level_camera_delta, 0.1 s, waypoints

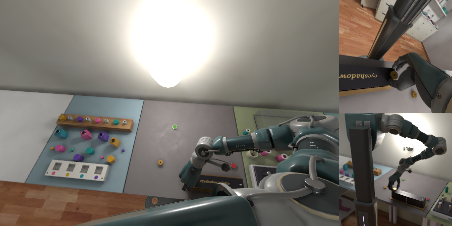R 97 736 74, 0 100 -1, -54 -1 -84, 33, tips 15 23 124, 23 71 125, 6 70 125, -10 40 66, -21 39 60. Base. Camera 823, 0 85 52, 100 0 0

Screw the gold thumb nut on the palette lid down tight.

R501500501500447500501t500500499i500499500m500500500r500500500l500500500 B499500500
